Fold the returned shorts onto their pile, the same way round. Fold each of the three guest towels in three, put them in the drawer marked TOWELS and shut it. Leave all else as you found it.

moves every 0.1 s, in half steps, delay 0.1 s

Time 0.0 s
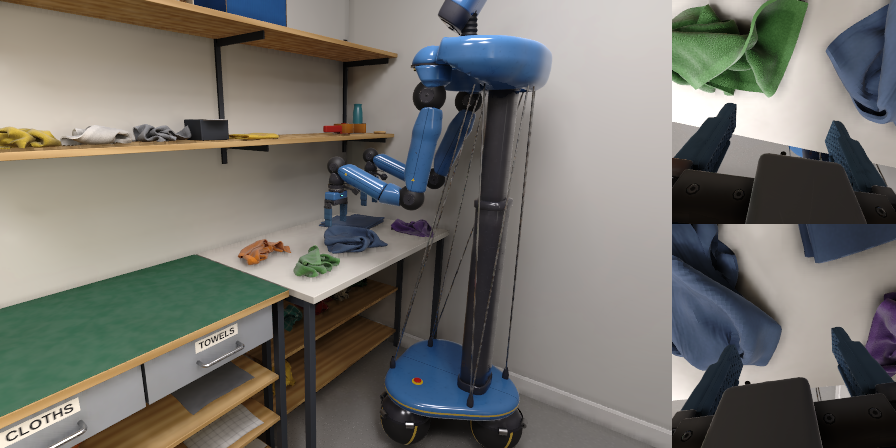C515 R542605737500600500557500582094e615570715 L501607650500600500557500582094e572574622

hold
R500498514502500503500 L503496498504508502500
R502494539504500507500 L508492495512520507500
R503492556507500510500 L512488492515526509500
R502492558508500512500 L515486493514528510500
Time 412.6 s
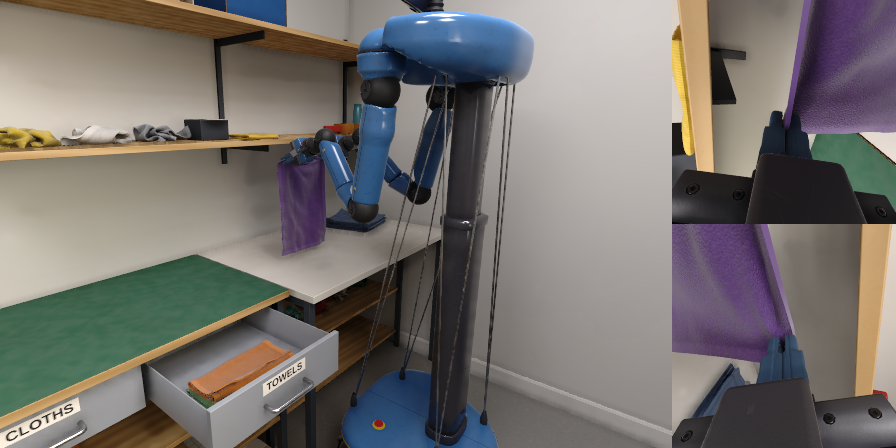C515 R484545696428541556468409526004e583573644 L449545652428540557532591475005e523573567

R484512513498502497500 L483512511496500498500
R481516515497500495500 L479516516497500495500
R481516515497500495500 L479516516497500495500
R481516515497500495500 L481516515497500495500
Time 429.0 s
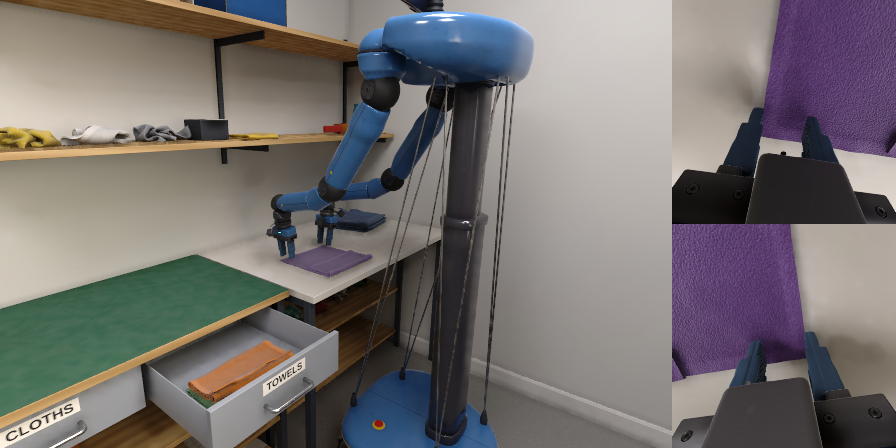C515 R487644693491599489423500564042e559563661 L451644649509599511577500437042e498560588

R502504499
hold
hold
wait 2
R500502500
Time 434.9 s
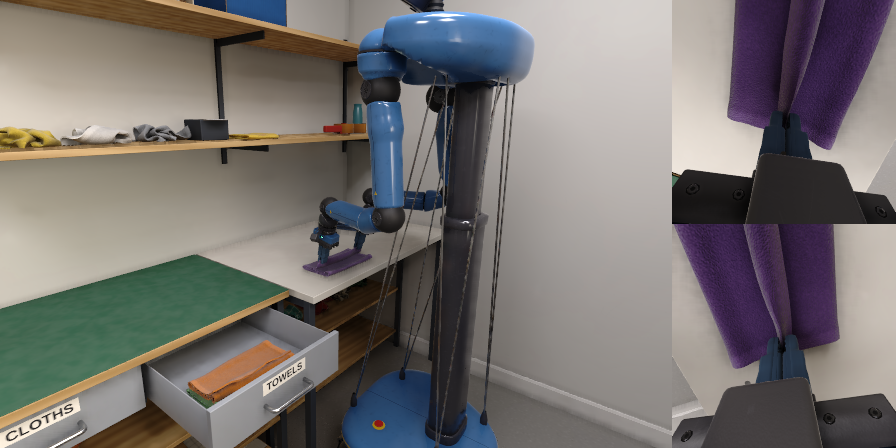C515 R524639662477597510425476562005e614573634 L488639619486597521575524438005e541574541

R505516497 L505514497
L502504499
hold
hold
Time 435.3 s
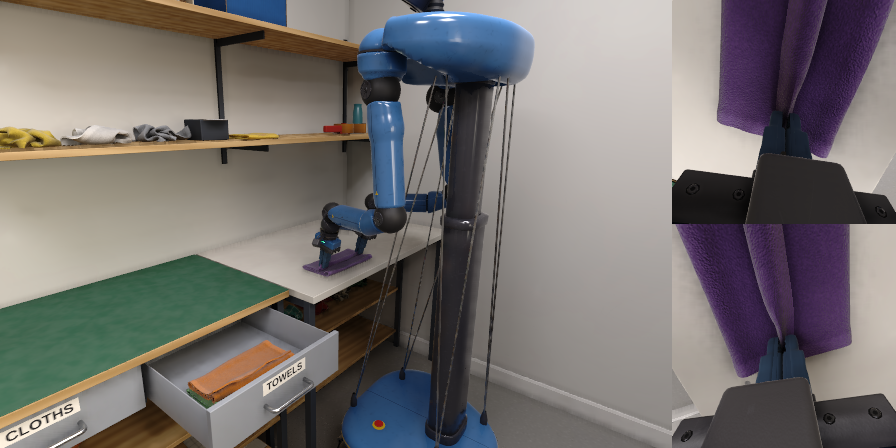C515 R525643662476596511425474562005e615573633 L489642618485596522575526439005e541573539

hold
hold
R498498501
hold
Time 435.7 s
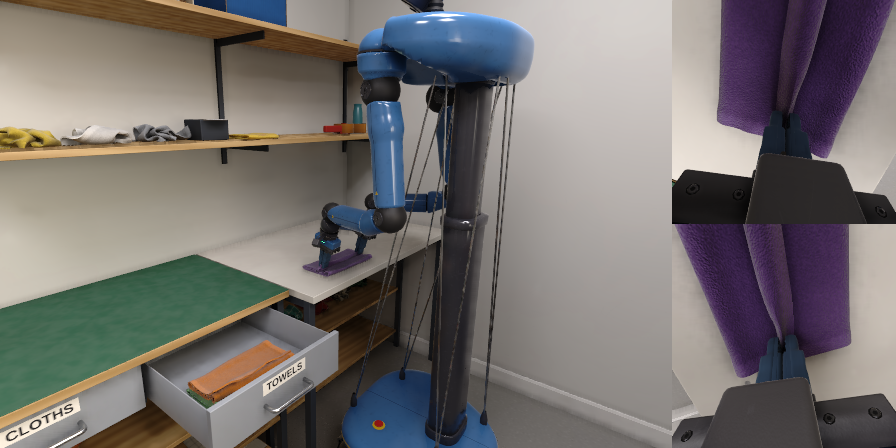C515 R525643662476596511425474562005e615573633 L489642618485596522575526439005e541573539

hold
hold
R500500500512502507500 L500500500505498511500
R502500499523504514500 L502498499511498524500
R505498497525504517500 L503498498512496530500
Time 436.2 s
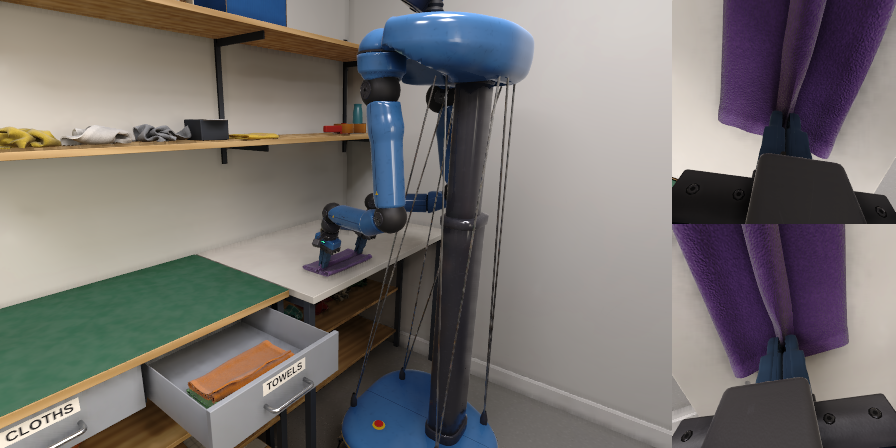C515 R525642662474595514426471561005e616573634 L489642618482596523574529439005e542573538

R503494498523502516539 L503496498511496528539
R497494502515502512500 L498492504509498518500
R491492508507500507500 L491490508505500508500
R488492510505500504500 L487492509502500503500
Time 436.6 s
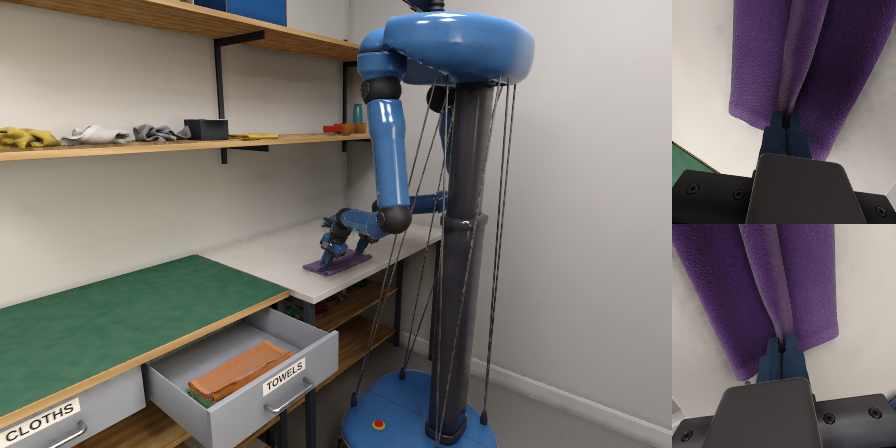C515 R525641662464588530432453557005e623571636 L489641618464588530568547444005e543571530

R489492509504500502500 L489494509502500503500
R493494504501500502500 L494494506
R500496500 L502496499
R511496491499500498500 L509496492499500498500
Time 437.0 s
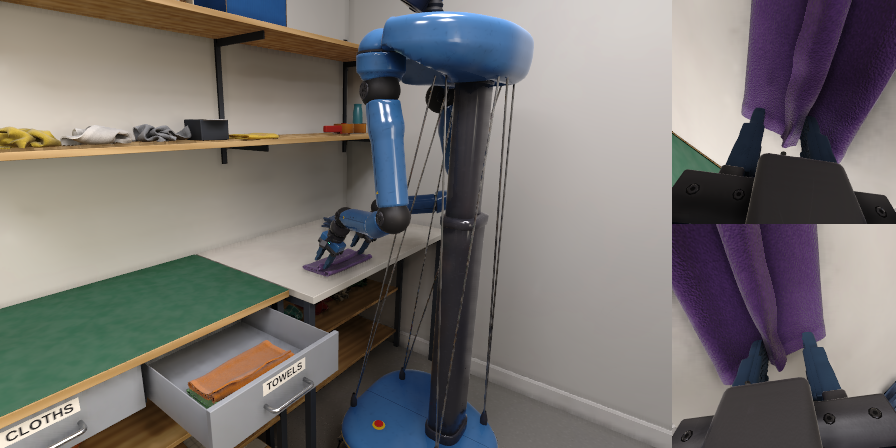C515 R523640664462587532433451555044e623571635 L487640620461587531567550445044e543571531

R519494485498500497500 L516496485498500497500
R521494484496500498500 L521494481498500497500
R519494485496500498500 L521492484498500497500
R512496490 L511496491
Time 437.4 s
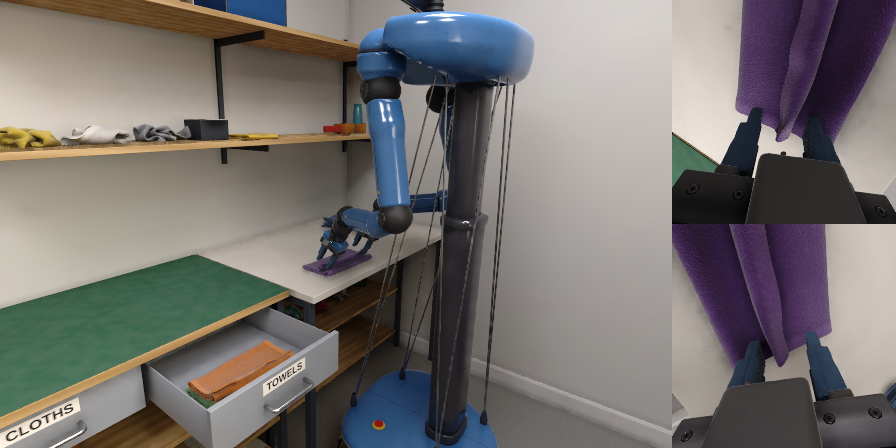C515 R526639661463588530432452556044e626570636 L490639617463588531568548444044e543571528

L503498498499500498500
L500500500
hold
hold
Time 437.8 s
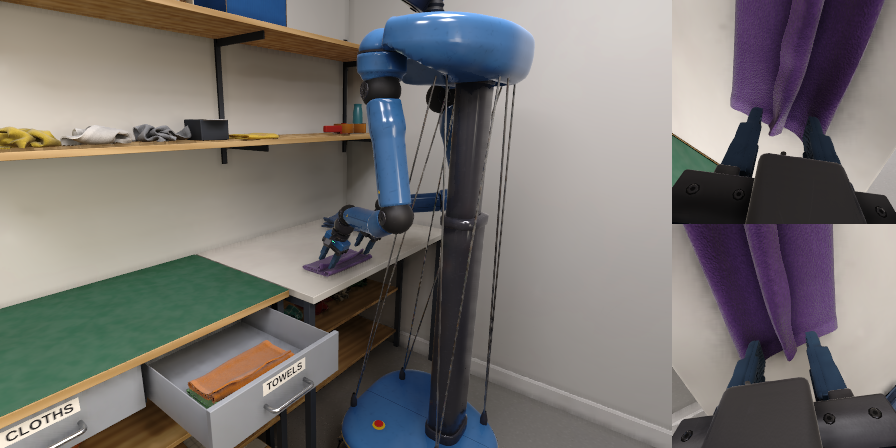C515 R528638660464588530432453557044e627570636 L492638616464588530568547444044e544570526

hold
R496500500491500487516 L499500506491500489516
R490498499481500474500 L497498509480500477500
R486498500477500472500 L493498512477500472500
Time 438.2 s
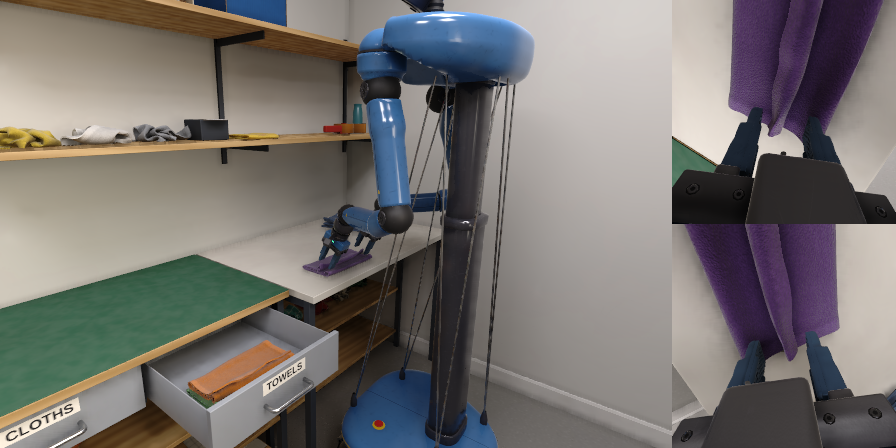C515 R528638660468591527430458558044e625571636 L492638616467590527570543443044e543571529

R487498501477500472500 L493498512476500470500
R487496501477500472500 L496496512476500470500
R488496500475500473500 L498496511477500472500
R493502500477500472500 L497502507477500472500
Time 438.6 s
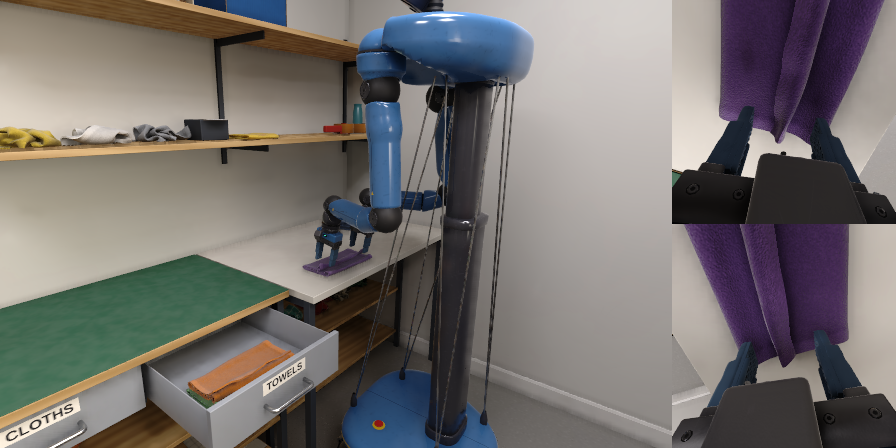C515 R524638660488599510424484563060e609574636 L490638619488599510576516437060e538574544

R494506502477500472500 L497508502477500472500
R495510503477500472500 L495510503477500472500
R496510505478500474500 L496510505478500474500
R499508503484500479500 L498508504482500480500
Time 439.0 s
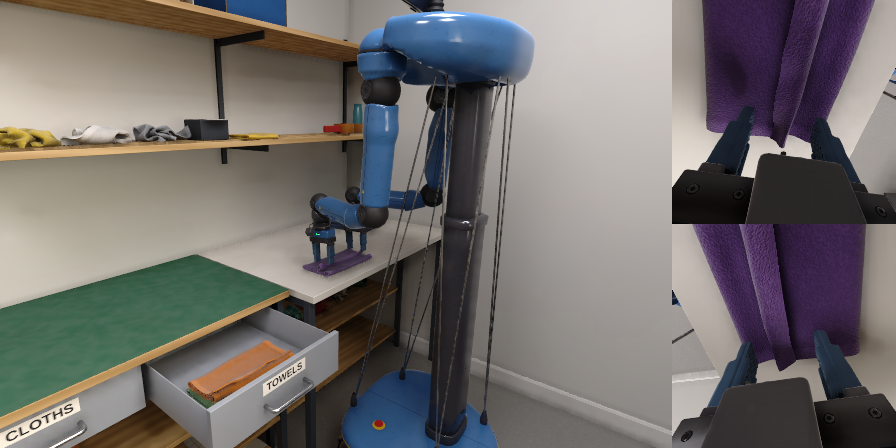C515 R523639660509599492423512563060e593575640 L490639620510599493577488437060e529575558

R502506499489500486500 L502506499489500486500
R502506496491500489500 L505506497491500489500
R505506497493500490500 L506506494492500491500
R509504492497500495500 L509504492
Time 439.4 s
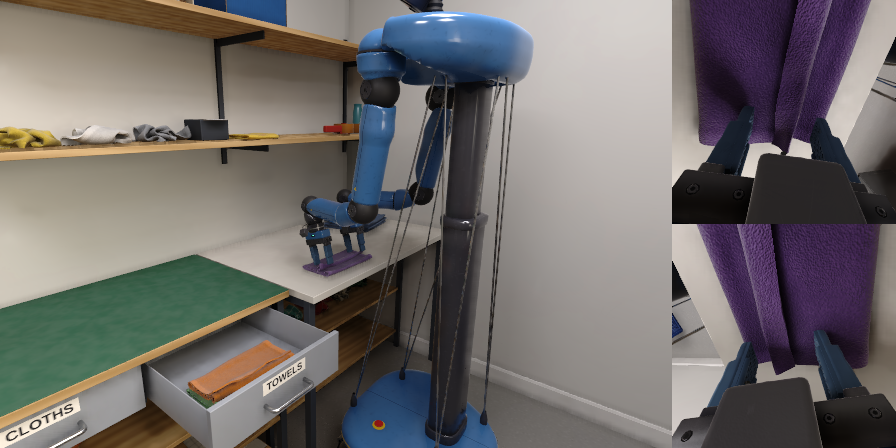C515 R523641660522596482426528561060e585574643 L490641620522596482574472439060e523573566

R514502489 L514502489
R519500485 L516500485
R519500485500500500500 L517500486
R519500485 L519500485
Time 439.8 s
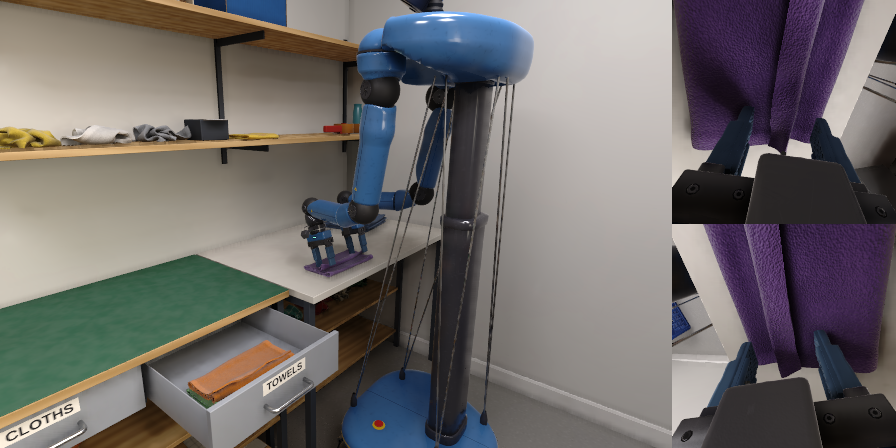C515 R526642658524595480427531561060e586574643 L492642618524595481573469439060e524574565

R516500485 L517500486
R516500485 L516500485
R517500486 L516500485
R516500487 L516500487
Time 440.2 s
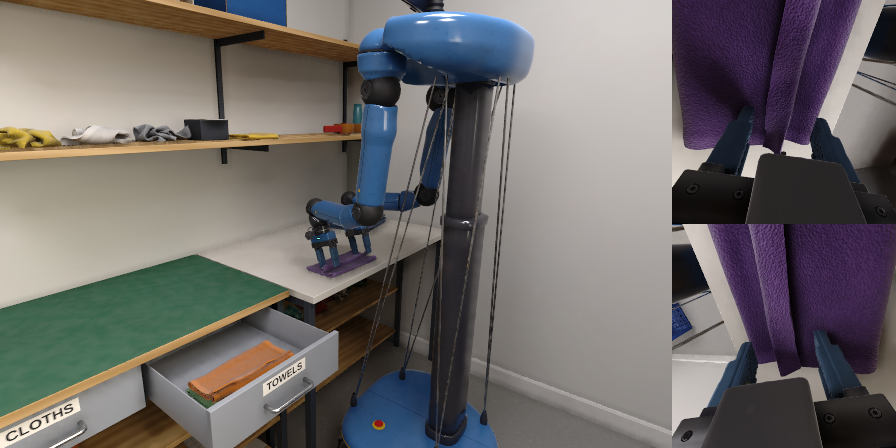C515 R530642655524595480427531561060e590574641 L496642615524595481573469439060e527574561

R514498489 L516498487
R514496489 L514496489
R514496489 L514496489
R514498489 L514496489
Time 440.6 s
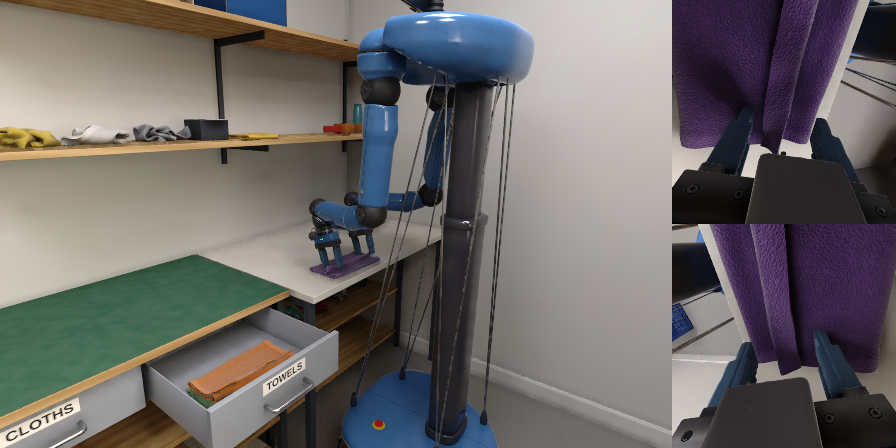C515 R533641652524595480427531561060e594575640 L499641612524595481573469439060e529575557

R514498489 L514496489
R512496490501500502500 L513496491501500502500
R512494490502500503500 L513496491502500503500
R512494490503500505500 L512496490505500504500
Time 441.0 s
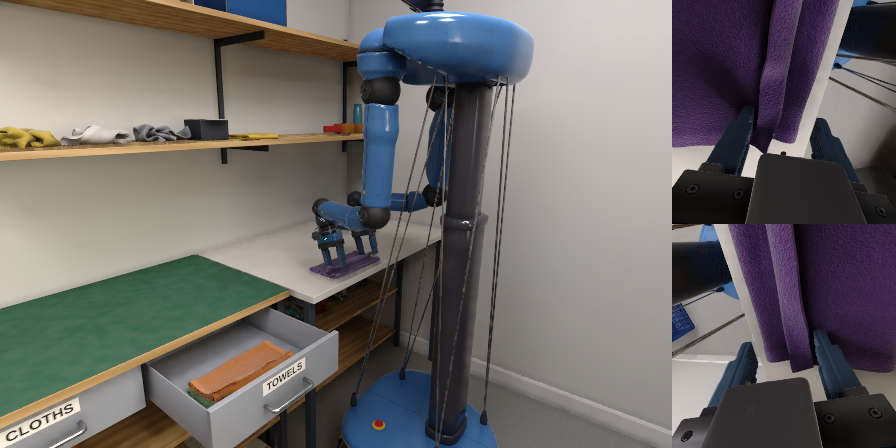C515 R536641650524595481427531561060e598575638 L503641610523595481574470439060e532575554

R512496490503500505500 L511496488505500504500
R512496490503500505500 L512496490503500505500
R511496491506500506500 L511496491504500507500
R503494498509500511500 L503494498509500511500
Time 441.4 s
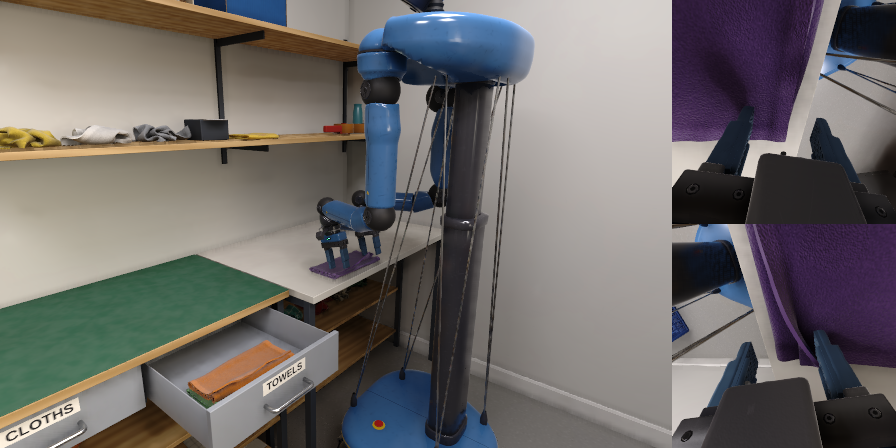C515 R539640647520597483425526561060e604575637 L505640607520597484575474439060e535575549

R498492504514500517500 L497492502514500517500
R493492504516500521500 L495490503516500521500
R495492503518500520500 L496490505518500520500
R497494502510500512500 L496494505510500512500
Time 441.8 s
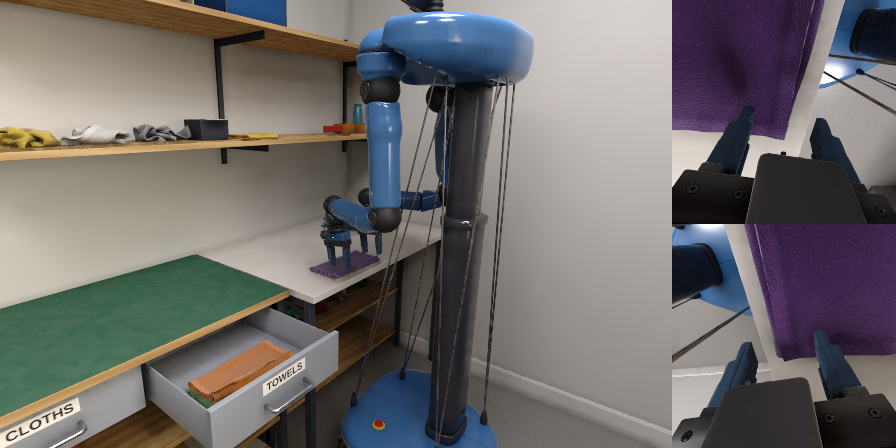C515 R538638648509599493423511563060e611574636 L505638607508599493577489437060e539574541

hold
R499500503
hold
hold
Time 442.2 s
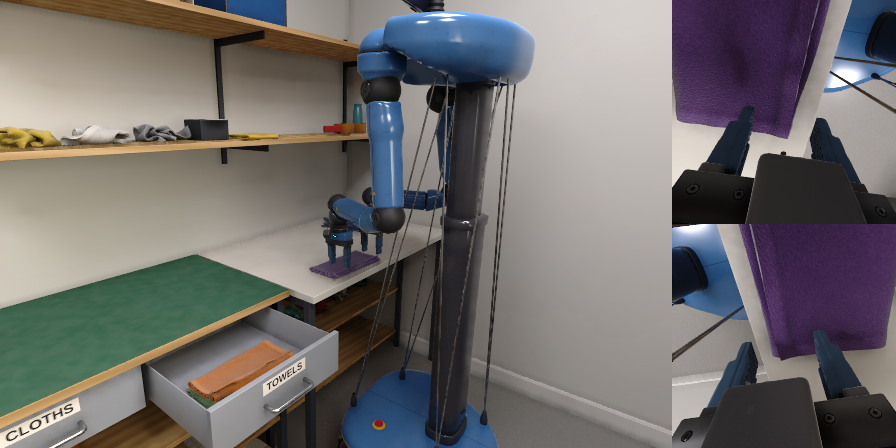C515 R538638648503600497423504564060e615573635 L505637608503600498577496436060e540573539

hold
R503500498 L503500498
hold
L500502500
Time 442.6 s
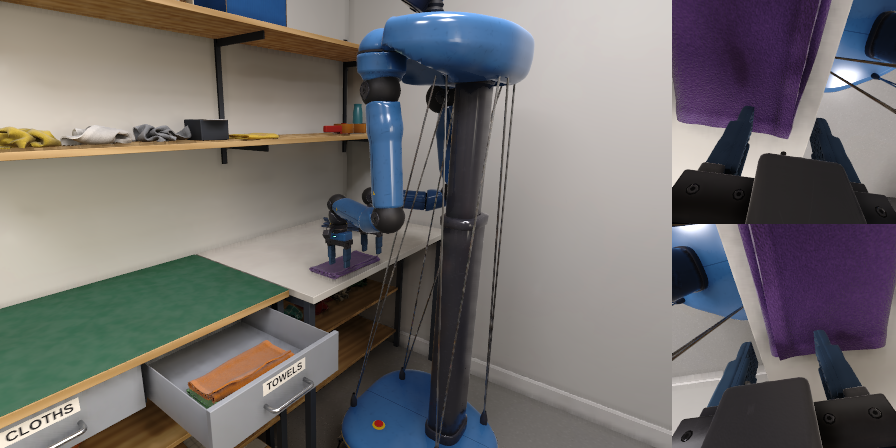C515 R538638648503600497423504564060e615573635 L505637608503600497577496436060e540573539

R500500500
hold
hold
R498506501507502507497 L496504500507502507497
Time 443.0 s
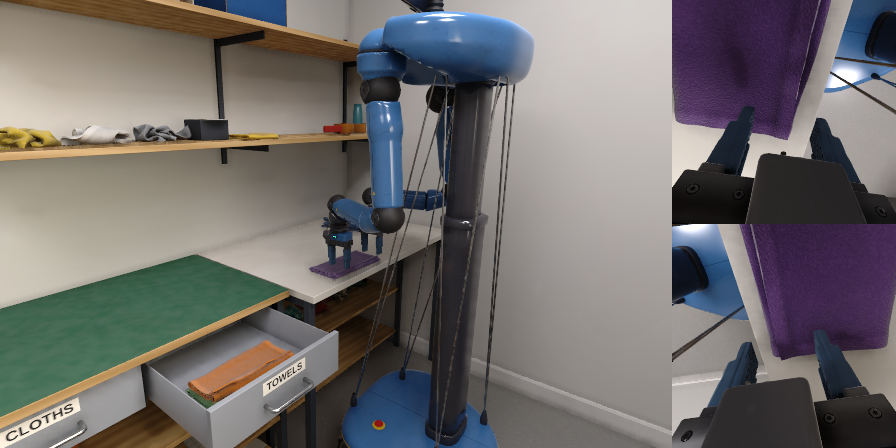C515 R538638648503600497423504564060e615573635 L505638608503600497577496436060e540573539

R498512504513504516500 L492512503514502515500
R500514504515502519500 L492514503515502516500
R500512504514502517500 L492514503514504517500
R500512504508502509500 L494514502
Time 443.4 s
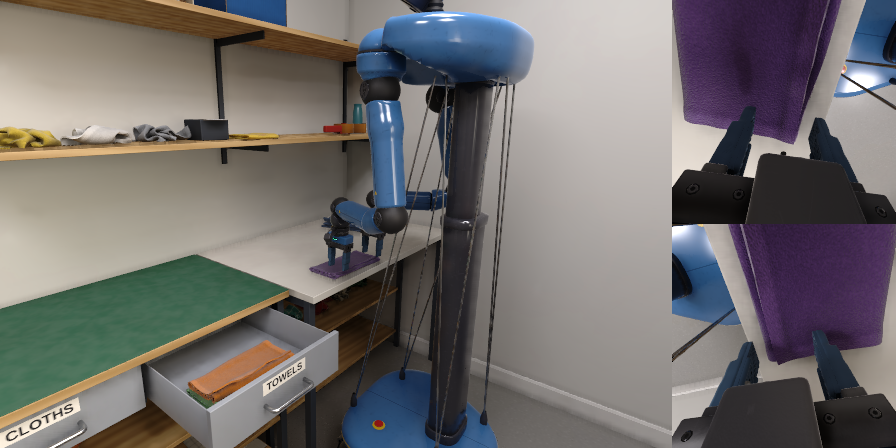C515 R538640648494600505424492565057e620572636 L503640608495600505576508436057e542572534

R499514503 L496514500502500503500
R499514503 L497512502
R498514501 L498512501
R498514501 L500514500
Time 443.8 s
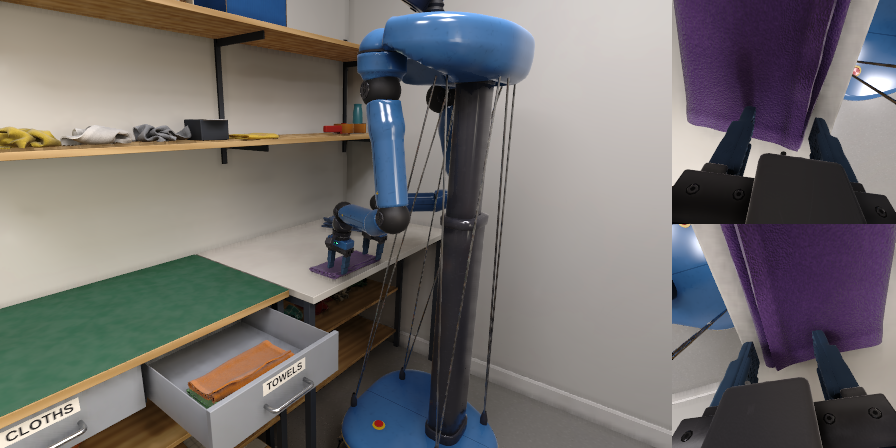C515 R538643649490599509425487565057e622571636 L502643609490599509575514435057e542572532

R500512500 L500512500
L500506500
R500500500501500502500
hold
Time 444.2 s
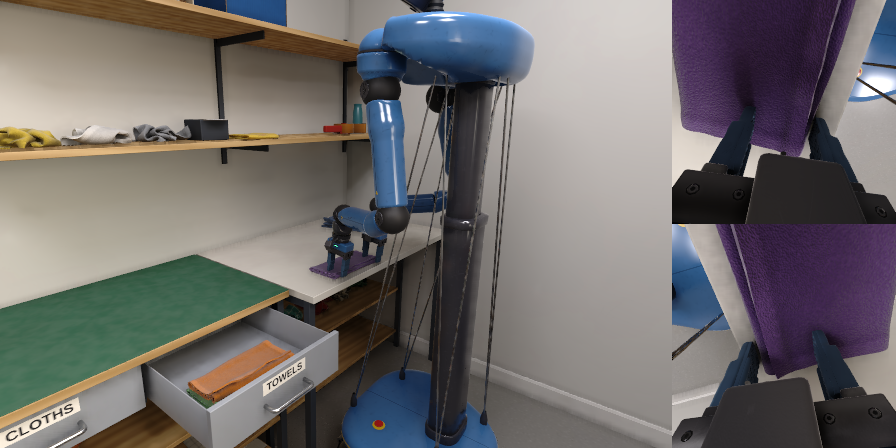C515 R538646649490599509425487565057e622572636 L502645609490599509575514435057e542572533

hold
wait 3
R499500503
hold
hold
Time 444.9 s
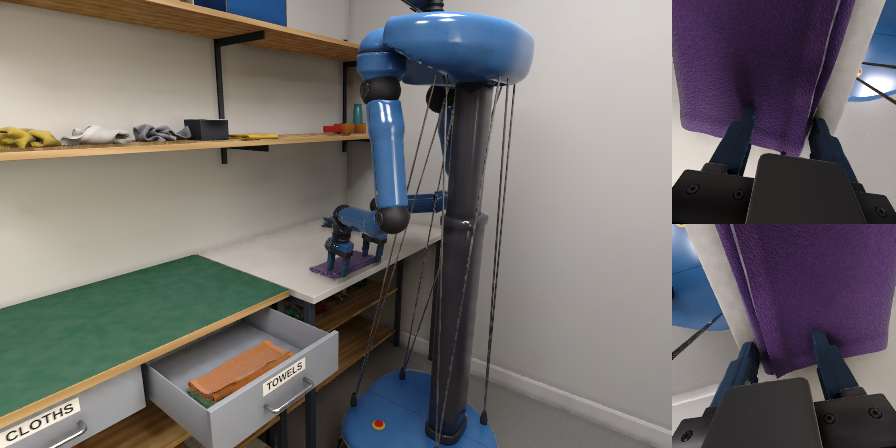C515 R538645649490599509425486565057e622571636 L502645609490599509575514435057e542572533

hold
hold
R500502500 L500502500
L500504500
R500502500 L500504500
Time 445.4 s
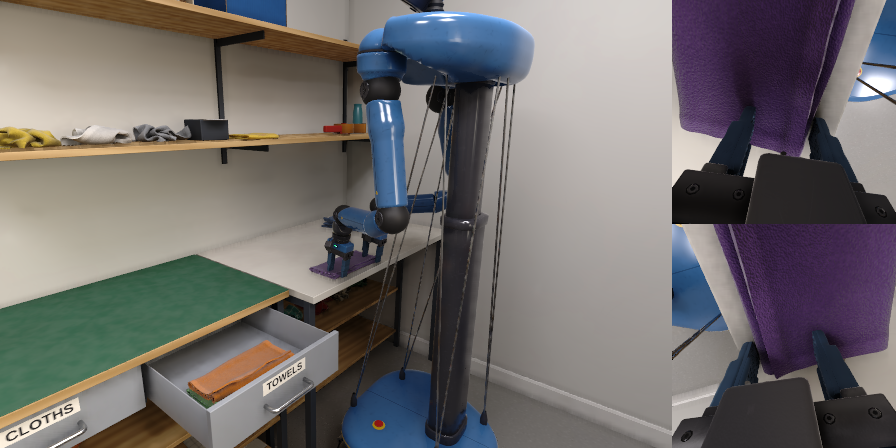C515 R538646650490599509425486565057e622571636 L502646609490599509575513435057e542572533

R500502500 L500504500
R500502500
R500502500500500500496 L498500501500500500496
R498502501 L497502502
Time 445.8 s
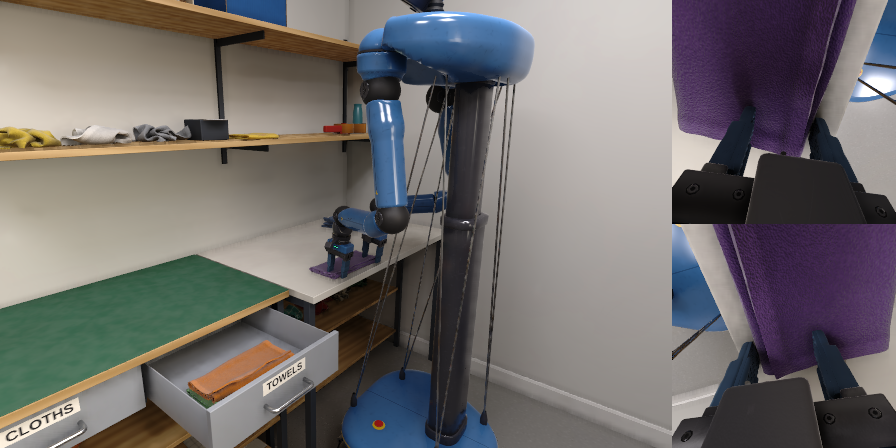C515 R538646650490599509425486565057e622572636 L502646609490599509575514435057e542572533

R497502502500500500490 L497502502500500500492
R495502503500500500490 L497500502
R497502502499500498495 L497500502500500500490
R497502502 L497502502500500500495
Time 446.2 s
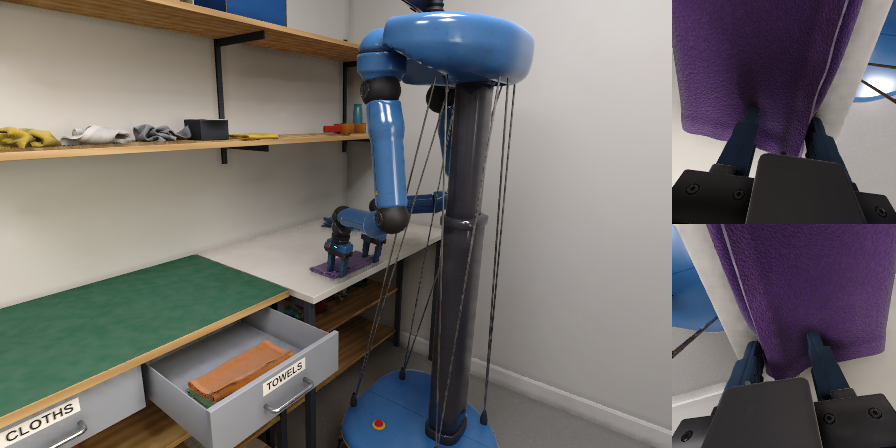C515 R537647650490599509425486565044e621572636 L501646609490599509575514435043e542572533

R497504502500500500495 L497504502500500500497
R497502502
R499502503500500500496 L498502504500500500493
R498504504
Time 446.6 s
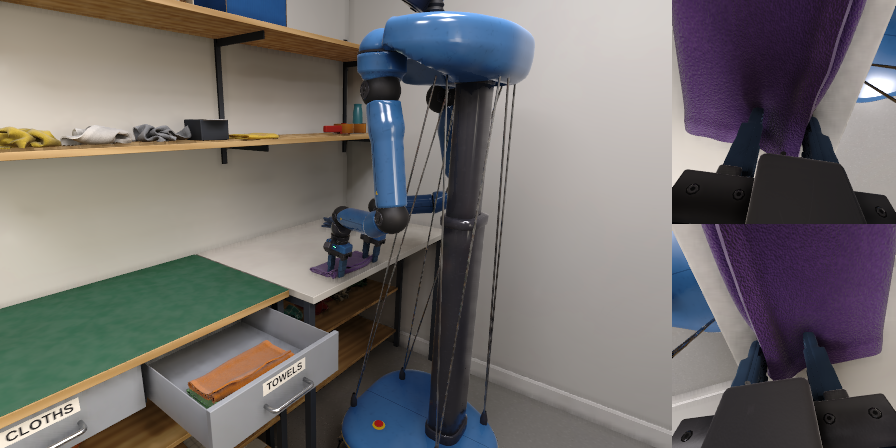C515 R536647651490599509425486565036e620572636 L501647610489599509575514435042e542572534

R498504504500500500495 L495504503499500498490
R497502502 L495504503
R498504501499500498496 L496502505500500500490
R498504504 L498504501500500500494
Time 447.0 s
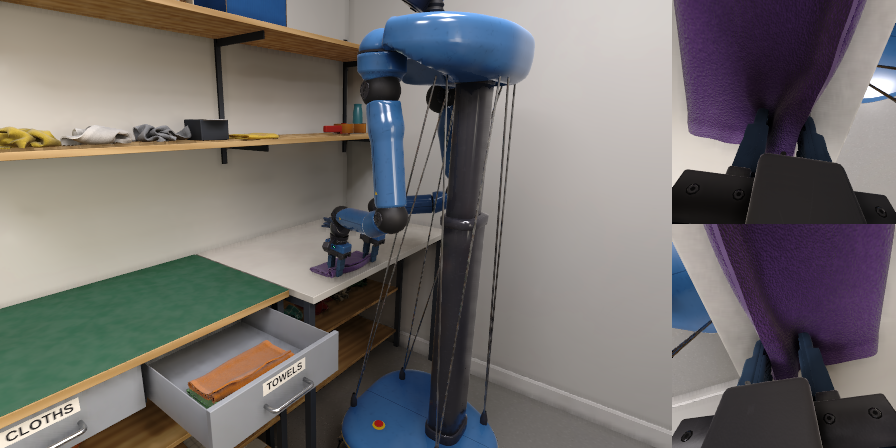C515 R536647651489599509425486565027e620572636 L500647610490599509575514435032e541573535

R498504504499500498495 L497504502500500500490
hold
R499504503500500500495 L498504501499500498495
R498504504 L497504502
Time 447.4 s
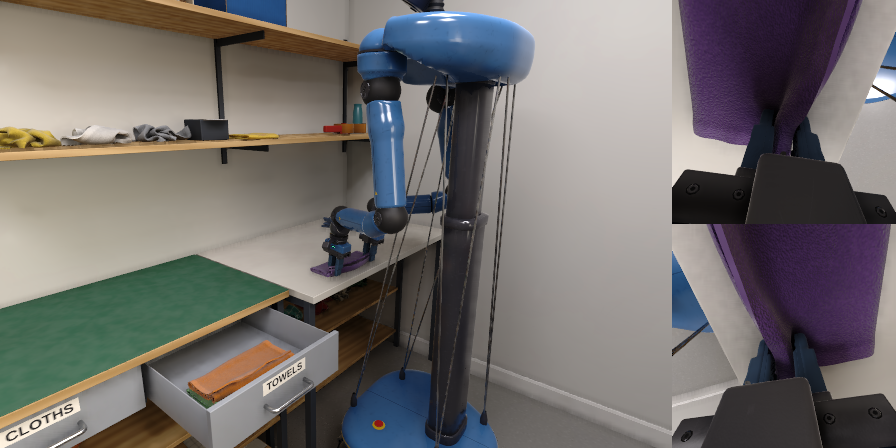C515 R535647652490599509425486565019e619572636 L500647611489599510575515435019e541573535

R498506504499500498495 L497506502499500498494
R498506504 L497504502
R498504504499500498492 L497504502500500500492
R498504504500500500492 L495506503498500501492
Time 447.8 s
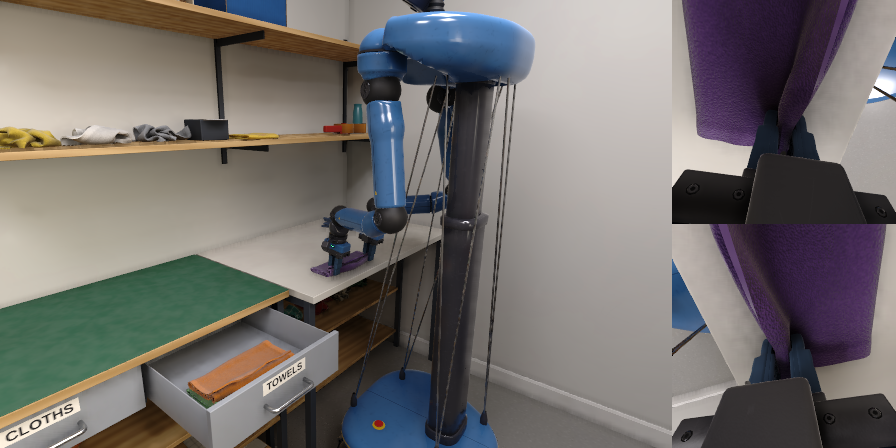C515 R535647652489599509425486565014e618572635 L499647611490599510575514435013e541573536

R497506502500500500493 L497504502497500499494
R498506501499500498493 L498504501499500498494
R499504503499500498493 L498504501500500500494
hold
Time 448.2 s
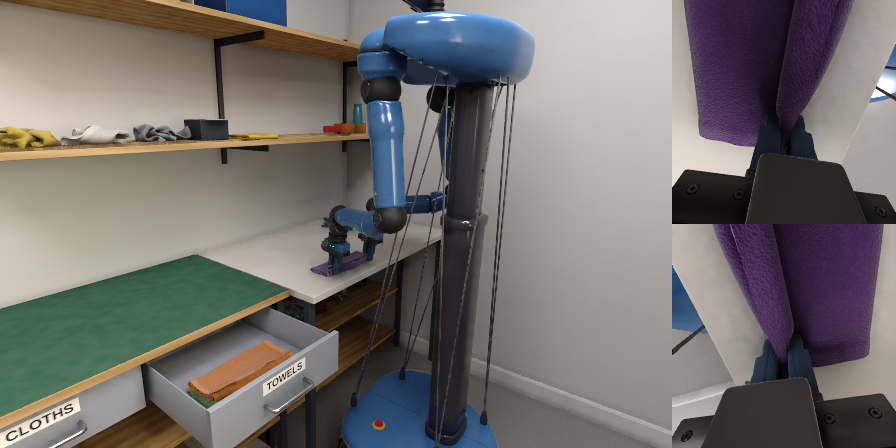C515 R534647652490599509425486565013e618573635 L499647612490599509575514435012e541573537

hold
hold
hold
R500506500
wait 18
R493492507 L488492508
R483480514 L481478515
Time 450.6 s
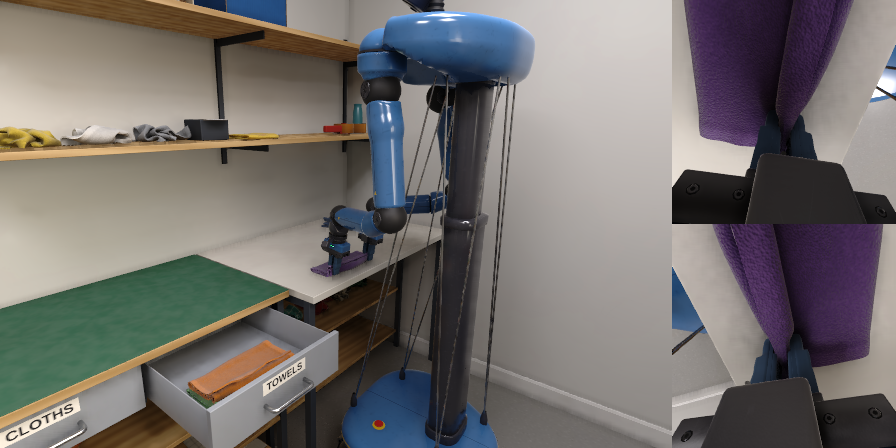C515 R534647652489599509425486565013e618573635 L499647612489599509575514435012e541573537

R478474517 L478472517
R478470517 L478470517
R479468516 L479470516
R481468515 L479468516
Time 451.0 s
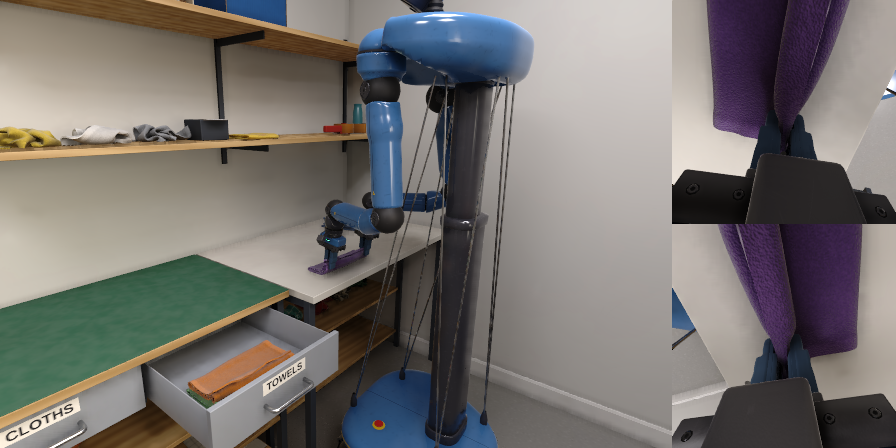C515 R530641656490599508425487565013e614573635 L494641615490599509575513435012e539574540

R478466517503498501500 L479466516
R473464520504498502500 L477464520501498502500
R471464521 L473464520502498503500
R471464521501498502500 L473464520502498503500
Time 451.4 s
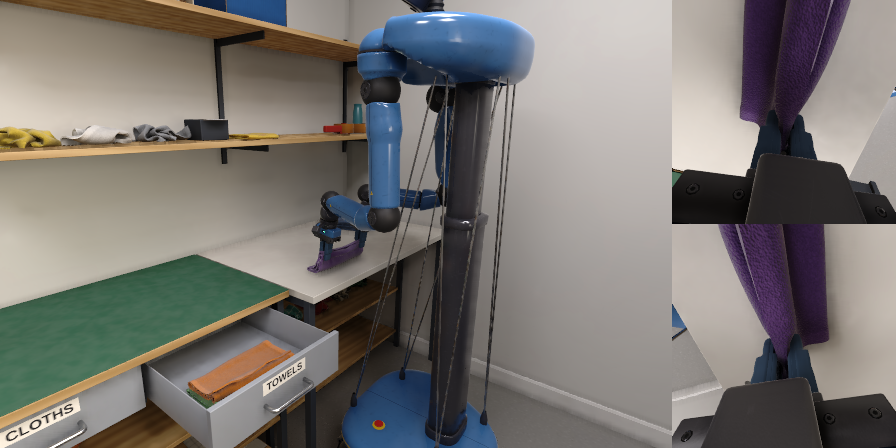C515 R525634660489599510425486564013e609574636 L490633619489599509575514436012e537574545

R474464522501498502500 L474462519
R474462522504498502500 L475462521502498503500
R474462519505498504500 L478462517503496505500
R476462518503496505500 L483462514505496504500
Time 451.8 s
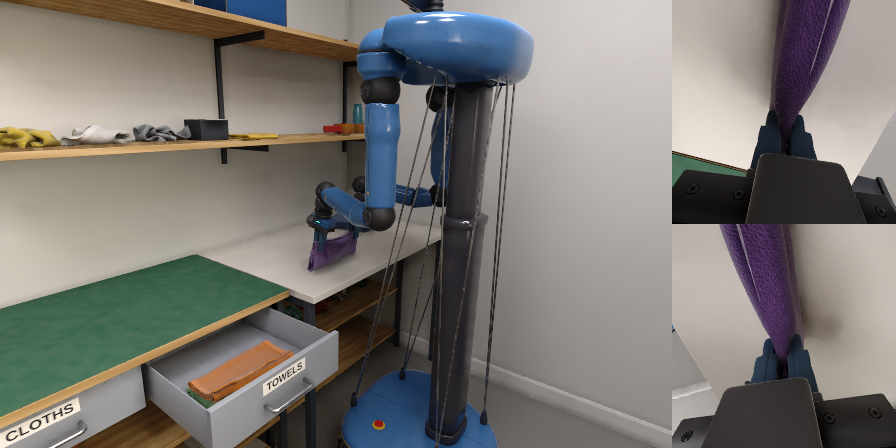C515 R519625664488599511424484563013e603575637 L484625623487599511576517437012e534575550

R478460517504496507500 L483462514505496504500
R478460517506496506500 L483462514503496505500
R478462517506496506500 L483460514503496505500
R479464516505496504500 L484464513503496505500
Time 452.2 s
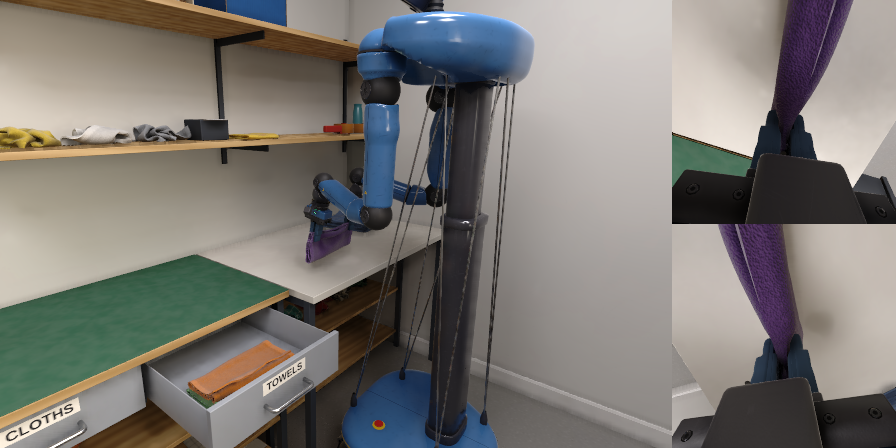C515 R513617668484598513423479561013e598575638 L480617626483598513577521440012e532575553

R488478510 L490478507
R496492505501498502500 L497492502501500502500
hold
hold
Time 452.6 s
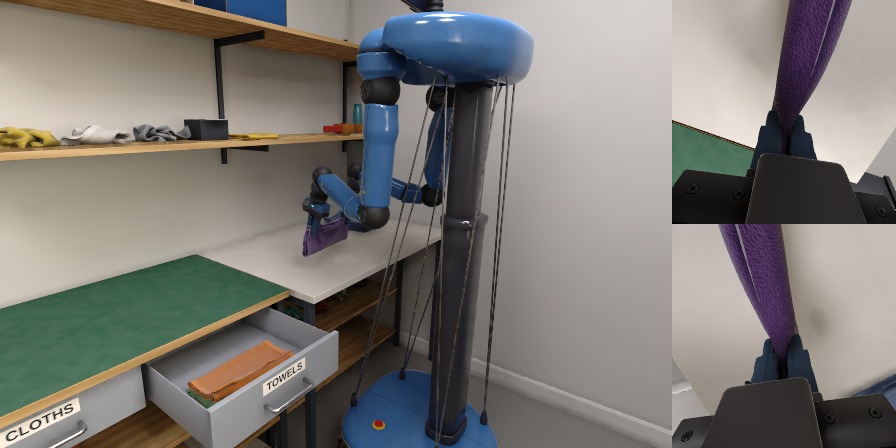C515 R510612671482597515423476559013e595575639 L477612628481597514577524441012e531575555

hold
hold
hold
hold
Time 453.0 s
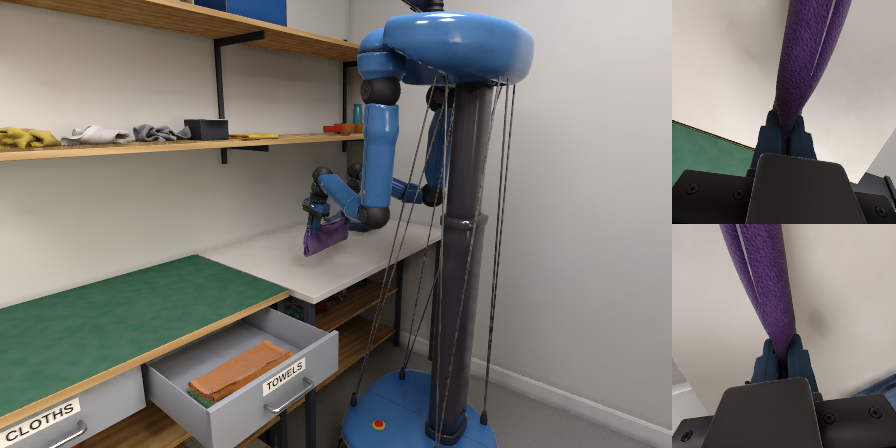C515 R511612671481597515423476559013e596575639 L477612628481597514577524441012e531575555

hold
hold
hold
hold
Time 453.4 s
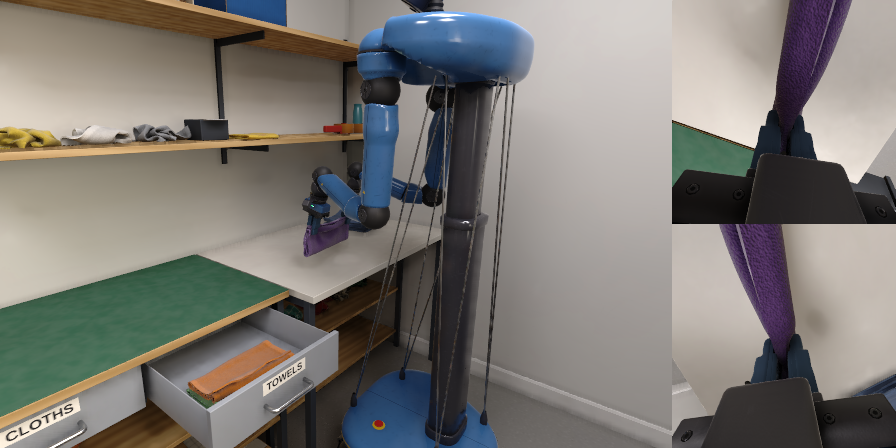C515 R511612671481597515423476559013e596575639 L477612628481597514577524441012e531575555

hold
hold
hold
hold
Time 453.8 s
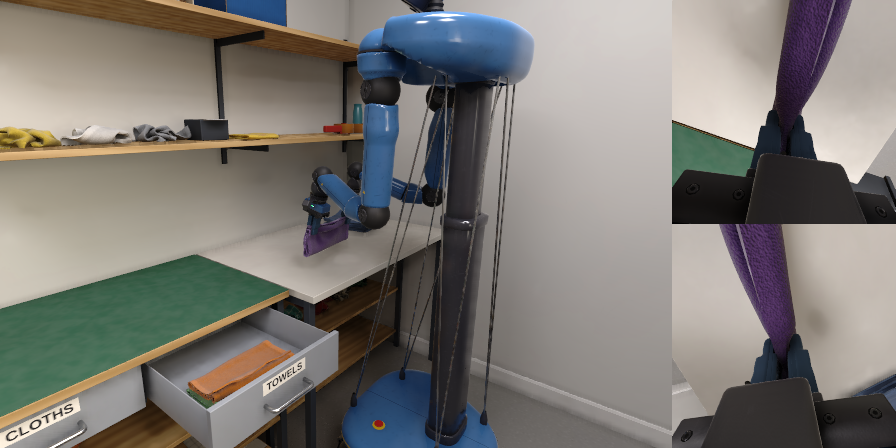C515 R511612671481597515423476559013e596575639 L477612628481597514577524441012e531575555

hold
hold
B499501500
B495504500
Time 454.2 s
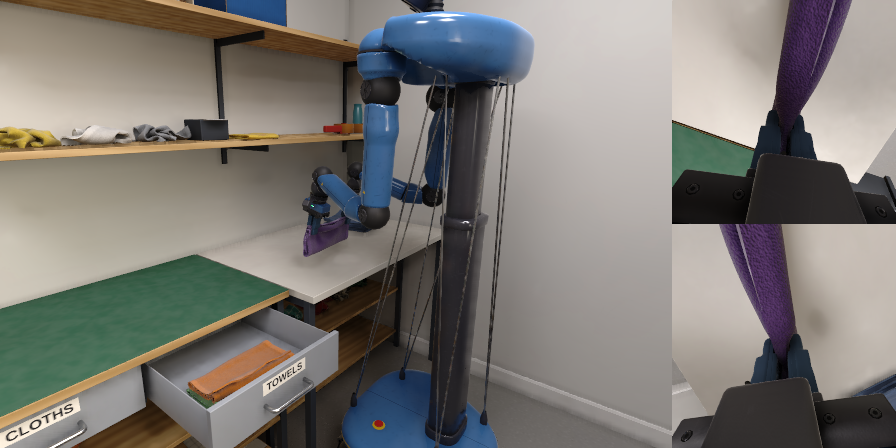C515 R511612671481597515423476559013e596575639 L477612628481597514577524441012e531575555

B488510499
B479516498
R502496492 B472520498
B467524498
